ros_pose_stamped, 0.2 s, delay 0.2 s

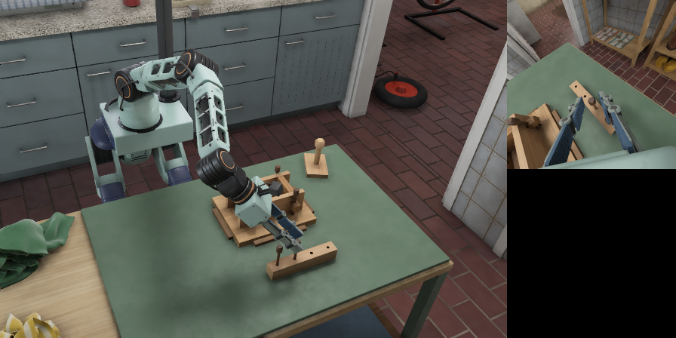R 766 176 121, 34 61 -72, 87 -49 0, 36. Base. Camera 1457 -332 1017, -68 37 -63, 44 90 6
pose: {position: {x: 0.7659, y: 0.1763, z: 0.1210}, orientation: {x: -0.801, y: -0.466, z: -0.323, w: 0.190}}
gripper: {position: 0.0357}
base: {forward: 0.0000, left: 0.0000, turn_left: 0.000}

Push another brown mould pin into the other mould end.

pose: {position: {x: 0.7669, y: 0.1767, z: 0.1180}, orientation: {x: -0.801, y: -0.466, z: -0.324, w: 0.189}}
gripper: {position: 0.0077}
base: {forward: 0.0000, left: 0.0001, turn_left: 0.000}
